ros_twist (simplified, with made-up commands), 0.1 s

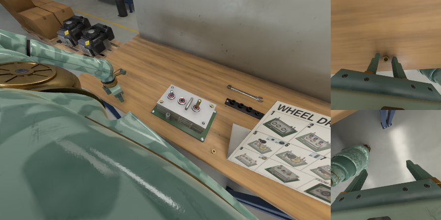R 120 -527 130, 0 -1 -100, 1 -100 1, 110. L 228 495 14, 0 0 -100, -16 -99 0, 35. Base. Head 40 60. Camera 105 43 540, 38 32 -87, 64 -77 0

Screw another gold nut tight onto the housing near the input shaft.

right_twist: {linear: {x: 0.000, y: 0.000, z: 0.000}, angular: {x: 0.00, y: 0.00, z: 0.00}}
right_gripper: {position: 0.110}
left_twist: {linear: {x: 0.003, y: 0.000, z: -0.006}, angular: {x: 0.00, y: 0.00, z: 0.00}}
left_gripper: {position: 0.000}
cmd_vel: {linear: {x: 0.000, y: 0.000}, angular: {z: 0.00}}
head: {pan: 0.00, tilt: 0.00}
